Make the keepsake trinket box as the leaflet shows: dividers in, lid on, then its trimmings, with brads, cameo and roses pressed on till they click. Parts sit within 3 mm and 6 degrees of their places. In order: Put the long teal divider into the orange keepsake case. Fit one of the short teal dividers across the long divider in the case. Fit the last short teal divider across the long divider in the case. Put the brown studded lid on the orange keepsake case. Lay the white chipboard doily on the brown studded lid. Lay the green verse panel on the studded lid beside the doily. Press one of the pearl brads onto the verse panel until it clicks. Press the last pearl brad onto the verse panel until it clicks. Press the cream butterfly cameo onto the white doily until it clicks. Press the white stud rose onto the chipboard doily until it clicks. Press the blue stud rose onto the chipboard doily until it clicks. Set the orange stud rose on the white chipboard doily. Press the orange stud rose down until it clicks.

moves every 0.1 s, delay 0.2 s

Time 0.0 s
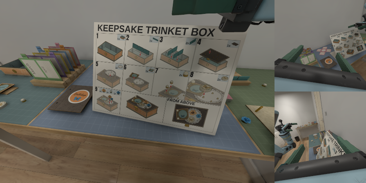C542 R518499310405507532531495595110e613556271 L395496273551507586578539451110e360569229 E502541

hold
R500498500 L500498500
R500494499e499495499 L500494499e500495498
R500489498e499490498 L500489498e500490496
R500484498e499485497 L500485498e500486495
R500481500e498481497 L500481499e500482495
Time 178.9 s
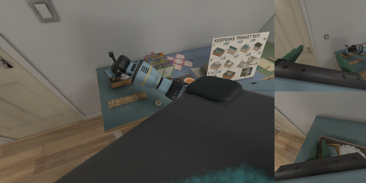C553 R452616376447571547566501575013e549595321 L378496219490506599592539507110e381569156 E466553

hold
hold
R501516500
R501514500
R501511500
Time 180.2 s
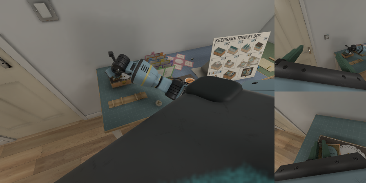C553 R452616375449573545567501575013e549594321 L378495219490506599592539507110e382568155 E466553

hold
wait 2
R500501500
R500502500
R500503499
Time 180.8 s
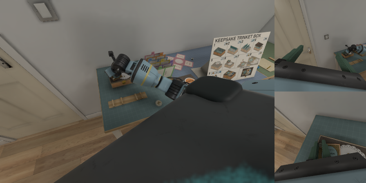C553 R452616375449573545567501575013e549594321 L378495219490506599592539507110e382568155 E466553

hold
R500501500
hold
R500501500500500500510
R500501500500500500507
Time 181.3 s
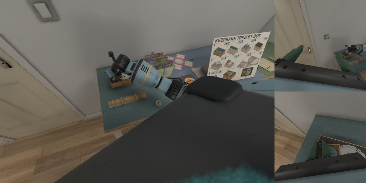C553 R452617375449573545566501575013e549594321 L378495219490506599592539507110e382568155 E466553

hold
hold
R501500500
R501495500
R501489499
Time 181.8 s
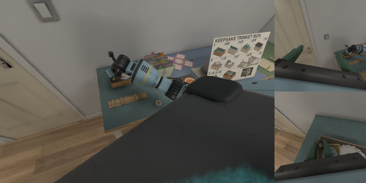C553 R452617375449573545566501575020e550594321 L378496219490506599592539507110e382568155 E466553

R502481498
R504478496
R506478495
R506482495e502498501
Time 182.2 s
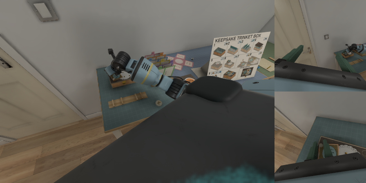C553 R453611375449573545567501575020e550593322 L378496219490506599592539507110e382568155 E466553

R504489497
R501497498
hold
hold
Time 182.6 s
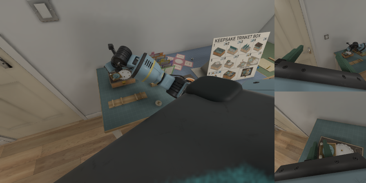C553 R455605373449573545566501575020e551592323 L378496219490506599592539507110e382568155 E466553

R503491495501499501500 L502508505498501496500
R507480489502497502500 L503517510497502492500
R510472484503496503500 L504524513496503488500
R511467481503496504500 L505528516495504485500
R512464479503495504500 L506530518494504484500
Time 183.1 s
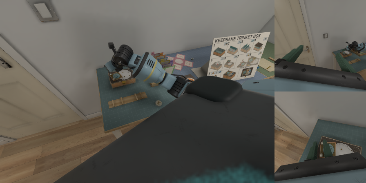C553 R457601371447571545565500576020e553592323 L378499222492509599594534505110e382570156 E466553

R512462479503495504500 L506530518493504485489
R513461479503495504500 L506528516494504487500
R513461478503495504500 L505525514495503490470
R512463479503495504500 L504522512496503493500
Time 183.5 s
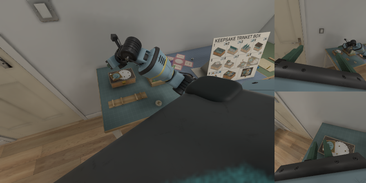C553 R462585362439566545560500580020e560590325 L380512229501518598599512497107e384576157 E466553

R511465480502495504500 L503519510496503496477
R510471483502496504500 L504521512495503499500
R508477487502497503500 L505525514495504501494
R505487493 L506532518494506501500
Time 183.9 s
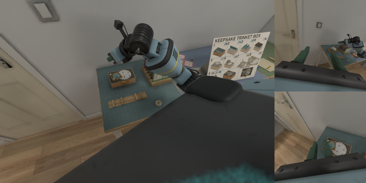C553 R468569352432560543553500585020e564586327 L382522235508524597600500492063e386581158 E466553

R501495498500499501500 L506538521492507501500
L507541523491507502500
L507541523492507502500
L507536520493506501500e503508504
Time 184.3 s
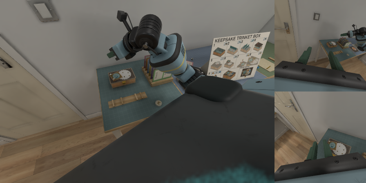C553 R470562349429557542551500586020e565584328 L385535242515533593599500484057e389585158 E466553

L505528515494504501500e502505505
L502515508497502501500e501502502
L501504502499501500500
hold
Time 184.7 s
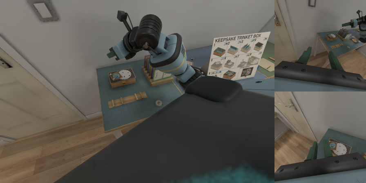C553 R470563349429557542551500586020e565584328 L388550251523544587597500475057e390588160 E466553

R500500500
hold
B499500495
B498499487
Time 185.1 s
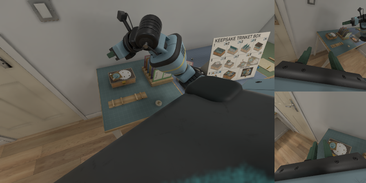C553 R470563349429557542551500586020e565584328 L388551252523544586597500474057e390588160 E466553

B497499477
B495499469
B494498460
B493498452
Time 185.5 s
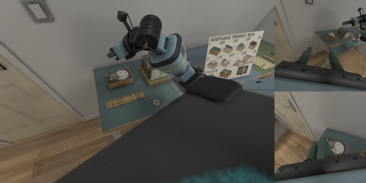C553 R470563349429557542551500586020e565584328 L388551252523544586597500474057e390588160 E466553

B491498444
B490498438
B490497432
B489497427
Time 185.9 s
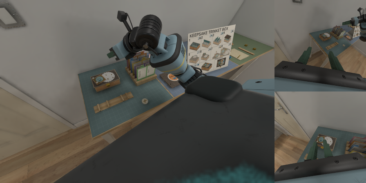C553 R470563349429557542551500586020e565584328 L388551252523545586597500474057e390588159 E466553

B488497424
B488497421
L500500499 B488497419
B487497419
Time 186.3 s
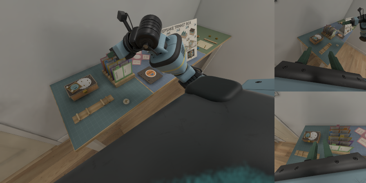C553 R470563349429557541551500586020e565584328 L388551252524545586597500474057e390588159 E466553

B487497420
B488498421
B489498423
B489497427
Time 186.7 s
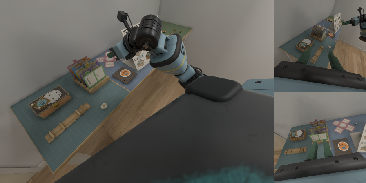C553 R470563349429557541551500586020e565584328 L388551252524545586597500474057e390588159 E466553

B490497433
B491498439
B491498445
B492498452
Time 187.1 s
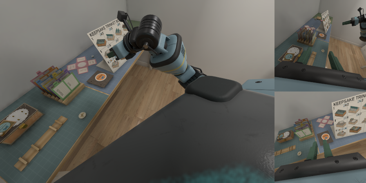C553 R470563349429557541551500586020e565584328 L388551252523545586597500474057e390588159 E466553

B494498460
B496499468
B497499477
B498499487
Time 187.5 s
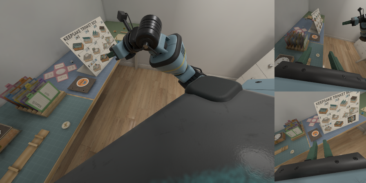C553 R470563349429557541551500586020e565584328 L388551252523545586597500474057e390588160 E466553

hold
hold
hold
hold
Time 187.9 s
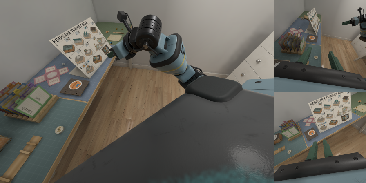C553 R470563349429557542551500586020e565584328 L388551252523545586597500474057e390588159 E466553

hold
L503501509497503501500
L506502519493506502500
L508504527491508503500
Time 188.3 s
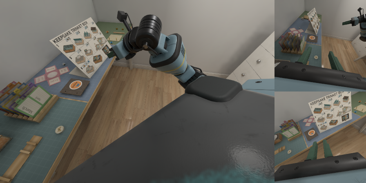C553 R470563349429557542551500586020e565584328 L388551252523544586597500474057e390588159 E466553

L509509530490509504500
L508517529490509505500
L507525526491508504500
L507536520493507503500
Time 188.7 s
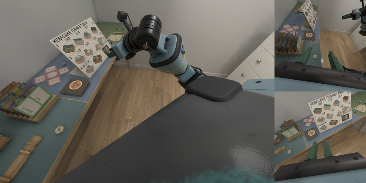C553 R470563349429557542551500586020e565584328 L391553262531556577593500463057e382577165 E466553

L505544515495505503500
L504549511496503502500
L503550509496503502500
L503551508497503502500e511520500
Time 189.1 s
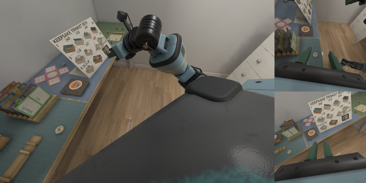C553 R470563349429557542551500586020e565584328 L394568272535566566588500453057e381578173 E466553

L503552508497503502500e512520500
L503552508497503502500e512518501
L503550508497503502500e511516503
L503550507497502502500
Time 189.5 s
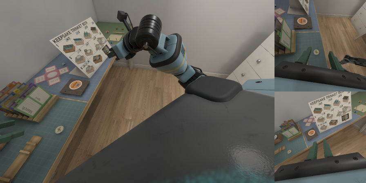C553 R470563349429557542551500586020e565584328 L395590276536570561586499449057e385586173 E466553

L502547507497502502500
L502540506497502502500
L502530505498502502500
L501517503
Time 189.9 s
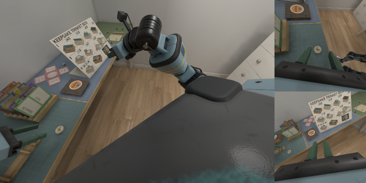C553 R470563349429557542551500586020e565584328 L396612279537574557584499446057e390593175 E466553

hold
hold
hold
hold
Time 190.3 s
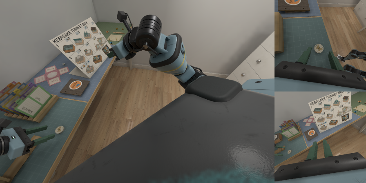C553 R470563349429557542551500586020e565584328 L397621281537575555583500444057e392595177 E466553

L502504505
L505509510
L507513512
L506514512
L505513510
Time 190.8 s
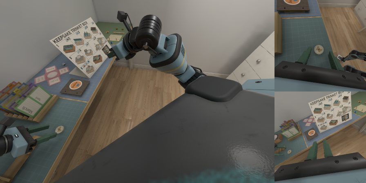C553 R470563349429557542551500586020e565584328 L398622283537575555583500444057e392596178 E466553

L503512506
L502510503
L500507501
hold
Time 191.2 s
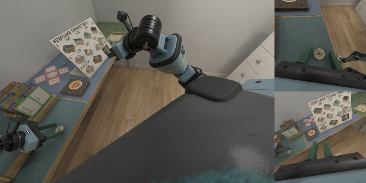C553 R470563349429557542551500586020e565584328 L400628287537575555583500444057e395599182 E466553

hold
hold
L501500500500501500460
L500500500500501500460
L500500500500500500460
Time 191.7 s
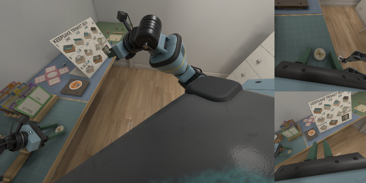C553 R470563349429557542551500586020e565584328 L400630287537575555583500444057e395600182 E466553

L500500500500500500461
hold
hold
L500498500
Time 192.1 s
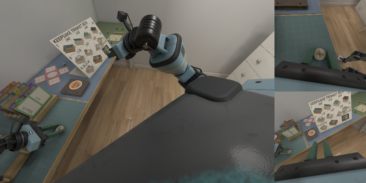C553 R470563349429557542551500586020e565584328 L400630287537575554583500444039e395600182 E466553

L500494500
L500489500
L500486500
L500485500
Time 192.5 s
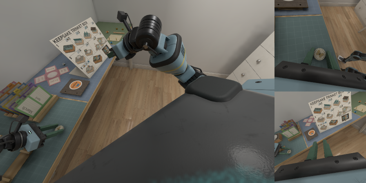C553 R470563349429557542551500586020e565584328 L400628287537575554583500444038e395599182 E466553

L500485500
L500488500
hold
L500499500
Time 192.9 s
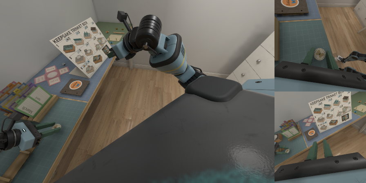C553 R470563349429557542551500586020e565584328 L400622287537575554583500444038e393597183 E466553

hold
hold
E507500
E528500
E560500
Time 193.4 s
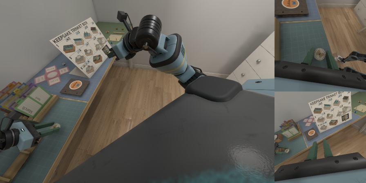C553 R470563349429557542551500586020e565584328 L400621287537575554583500444038e392597183 E466553

E594500
E621500
E637500
E639500
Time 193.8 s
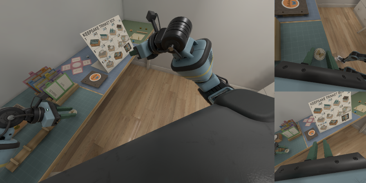C553 R503563353443557559572500569020e589584307 L419621312550575542565500424038e384597214 E481553

E627500
E602500
E568500
hold
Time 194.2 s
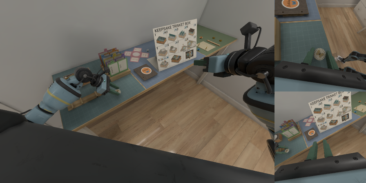C553 R570563331485557581598500519020e617584246 L478621343565575508512500401038e394597280 E514553

hold
hold
hold
hold
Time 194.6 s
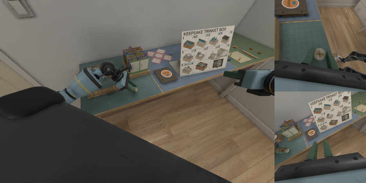C553 R587563318499557582600500501020e618584225 L498621345566575496495500400038e405597298 E524553

hold
L500499501500499500500
L498495503500495500500
L495489506500491500500
L492485508500487500500e494499497
L491482510500484500500
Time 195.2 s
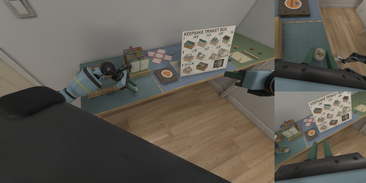C553 R587563318499557582600500501020e618584225 L498620346566575499500500400038e404597298 E525553

L490480511500483500500
L489479511500482500500
L489479511500482500500
L489479511500482500500
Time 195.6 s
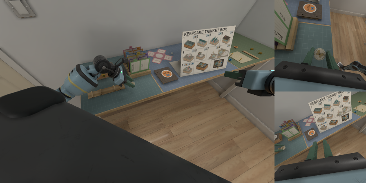C553 R587563318499557582600500501020e618584225 L493611351564575515523500403038e401596297 E525553

L489479511500482500500
L489480511500482500500
L488482511500482500500
L488485511501482500500
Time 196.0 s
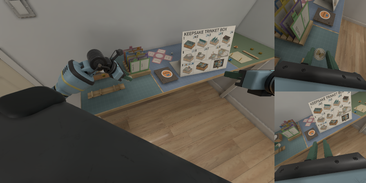C553 R587563318499557582600500501020e618584225 L488602355557575532549499413038e399594297 E525553

L488489511501482500500
L488492511500482500500
L488495511500482500500
L488496510500482500500
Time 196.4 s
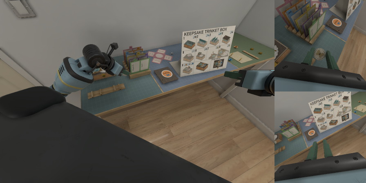C553 R587563318499557582600500501020e618584225 L483597360547575547571500430038e400593299 E525553

L488496510500482501500
L488495510500481501500
L487496510500481500500
L487497509500482500500e506498506
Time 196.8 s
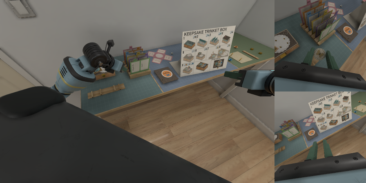C553 R587563318499557582600500501020e618584225 L477595365532575557588500452038e402593300 E525553

L487496510500482500500e502491509
L486496510500482500500e500487511
L485497510500482501500e499486511
L485500510500482501500e499487510
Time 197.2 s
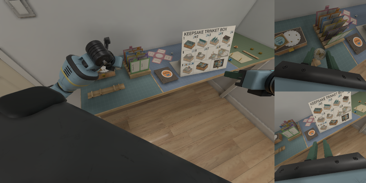C553 R587563318499557582600500501020e618584225 L472593369515575564598499478038e405592303 E525553

L483501511500482500500e499487509
L481503512500482500500e498489507
L480505513500482500500e498489507
L479507514500482500500e498488507
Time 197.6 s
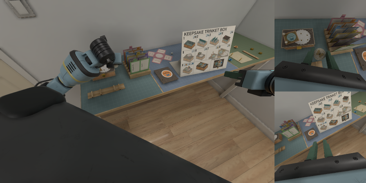C553 R587563318499557582600500501020e618584225 L465593373497576565600500505038e404586307 E525553

L479508514500482500500e499489507
L479508514500482500500e501490506
L479511513500482500500e502491506
L479513513500482500500e502491506
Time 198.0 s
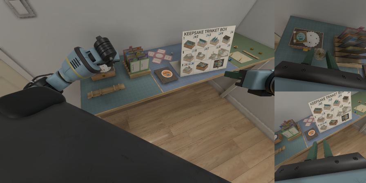C553 R587563317499557582600500501020e618584225 L456596379479576562595500532038e403581310 E525553

L479516513500482500500e502491507
L479518513500482500500e503489507
L480520512500482500500e504489507
L481518511500483500500e505489507
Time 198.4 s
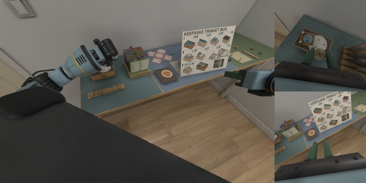C553 R587563317499557582600500501020e618584225 L447602385463576554582500557038e404577313 E525553

L484517509500486500500e505492507
L488512508500489500500e505493505
L493507504500494500500e503496503
hold
